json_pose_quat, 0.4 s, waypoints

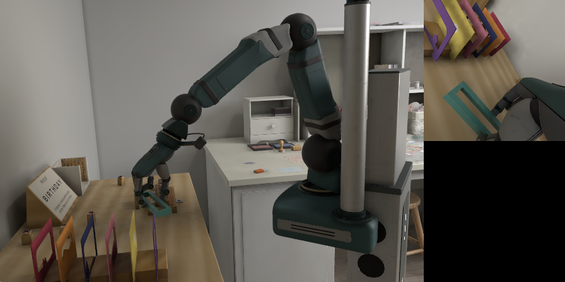R 360 392 892, 6 -10 -99, 50 87 -6, 20, tips 15 22 125, 15 70 126, 7 44 67. Base. Camera -243 1054 1204, 53 -83 -19, -85 -53 -4
{"arm": {"position": [0.360, 0.392, 0.892], "rotation": [0.042, 0.256, 0.965, -0.043], "gripper": 0.020, "thumb": [0.015, 0.022, 0.125], "index": [0.015, 0.070, 0.126], "middle": [0.007, 0.044, 0.067]}, "base": [0.000, 0.000, 0.000]}

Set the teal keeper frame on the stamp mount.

{"arm": {"position": [0.451, 0.263, 0.923], "rotation": [0.000, 0.402, 0.909, -0.107], "gripper": 0.004, "thumb": [0.015, 0.028, 0.124], "index": [0.015, 0.064, 0.124]}}
